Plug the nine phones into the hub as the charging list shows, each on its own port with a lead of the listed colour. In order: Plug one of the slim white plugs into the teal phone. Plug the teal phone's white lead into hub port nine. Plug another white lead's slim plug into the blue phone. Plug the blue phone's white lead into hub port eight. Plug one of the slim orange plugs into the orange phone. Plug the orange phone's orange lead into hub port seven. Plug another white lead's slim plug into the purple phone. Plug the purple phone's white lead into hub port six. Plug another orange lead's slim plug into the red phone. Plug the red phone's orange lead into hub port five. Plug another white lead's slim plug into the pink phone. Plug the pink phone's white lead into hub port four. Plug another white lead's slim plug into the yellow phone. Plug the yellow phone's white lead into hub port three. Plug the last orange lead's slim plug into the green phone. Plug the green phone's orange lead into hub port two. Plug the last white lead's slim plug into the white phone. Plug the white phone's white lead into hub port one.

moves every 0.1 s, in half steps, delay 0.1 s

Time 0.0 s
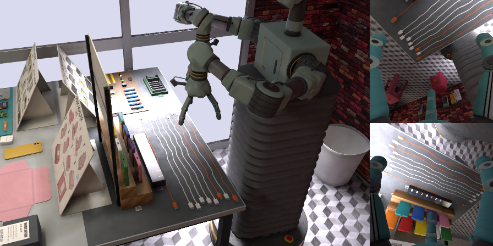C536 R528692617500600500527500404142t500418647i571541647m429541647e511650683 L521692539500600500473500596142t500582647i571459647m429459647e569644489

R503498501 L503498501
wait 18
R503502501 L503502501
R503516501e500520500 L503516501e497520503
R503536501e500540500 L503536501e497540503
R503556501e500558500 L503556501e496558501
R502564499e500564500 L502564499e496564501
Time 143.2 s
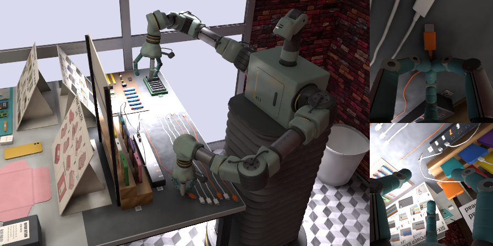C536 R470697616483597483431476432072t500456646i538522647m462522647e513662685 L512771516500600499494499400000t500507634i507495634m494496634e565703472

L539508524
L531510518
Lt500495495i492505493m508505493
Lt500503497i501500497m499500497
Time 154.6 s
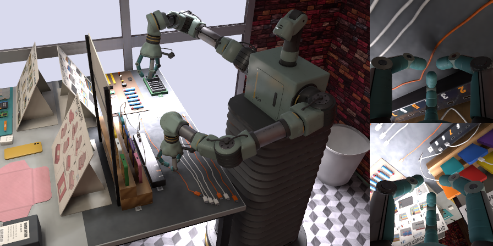C536 R470697616483597483431476432030t500477647i520512646m480511647e513661685 L498771549500600500526500404018t500517633i514491632m485492633e549707501

L504520499
hold
hold
hold
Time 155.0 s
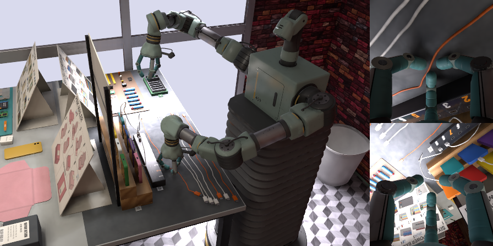C536 R470697616483597483431476432030t500477647i520512646m480511647e513661685 L498774549500600500526500403018t500517633i514491632m486491632e550708501

Lt500495500i497502500m503502500
Li496503500m504503500
Lt500495500m504503500
Lt500496500i496503500m504503500
Lt500496500i496502500m504502500
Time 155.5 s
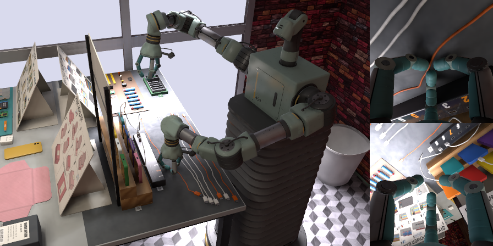C536 R470697616483597483431476432030t500477647i520512646m480511647e513661684 L498774549500600500526500403008t500512632i511494632m490494632e550708501

Lt500496500i496502500m504502500
Lt500496500i496502500m504502500
Lt500496500i496502500m504502500
Lt500495500i496503500m504503500
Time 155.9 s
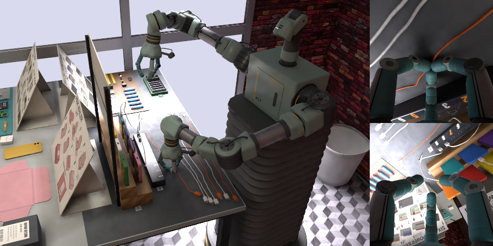C536 R470697616483597483431476432030t500477647i520512646m480511647e513661685 L498774549500600500526500403001t500508633i508495633m493496633e550708501

Lt500499499i500501499m505503499
L503502501t500497498i497502497m504502497
Lt500493495i492505493m508505493
Lt500490494i487507491m511506491
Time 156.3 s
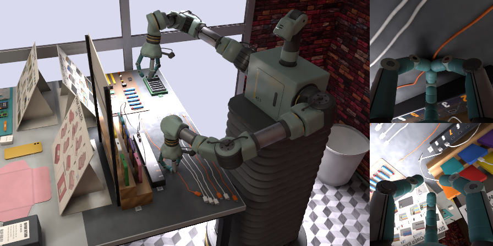C536 R470697616483597483431476432030t500477647i520512646m480511647e513661685 L498774549500600500526500403000t500508634i508496633m494496634e550708502

Lt500490493i487507490m512507490
hold
hold
L506492500
L508482500501502502500
